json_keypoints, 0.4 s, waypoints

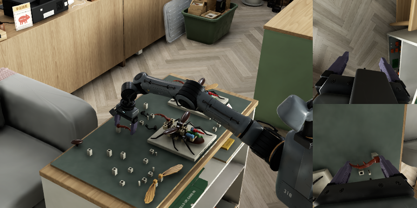R 300 -865 892, 4 -13 -99, 39 -91 14, 82. L 462 -37 707, 0 0 -100, 0 -100 0, 94. Base. Camera 1135 634 2110, -47 -70 -54, -84 55 2
{"right": {"points": [295.2, -849.6, 1010.8, 280.4, -818.4, 884.9, 320.3, -911.7, 898.8]}, "left": {"points": [461.8, -36.8, 826.6, 461.8, -93.8, 706.6, 461.8, 20.2, 706.6]}, "base": [0.0, 0.0, 0.000]}

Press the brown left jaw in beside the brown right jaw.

{"right": {"points": [295.0, -849.5, 1030.8, 282.1, -822.7, 905.7, 318.1, -907.3, 918.2]}, "base": [0.0, 0.1, 0.000]}
